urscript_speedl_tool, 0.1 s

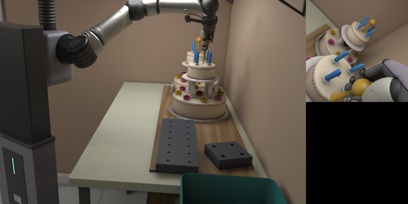R 231 214 1370, -1 100 0, 25 1 97, 4, tips 12 29 104, 21 45 105, 6 47 105, -9 36 47. Base. Camera 547, 1 32 95, 100 -3 0

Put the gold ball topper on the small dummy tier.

speedl(in_tool([0.020, 0.128, -0.007, 0.00, 0.00, -0.37]), a=5)
rq_move(255)
set_thumb([0.000, 0.000, 0.000])
set_index([0.000, 0.000, 0.000])
set_middle([0.000, 0.000, 0.000])
set_ring([0.000, 0.000, 0.000])
set_base([0.000, 0.000, 0.00])
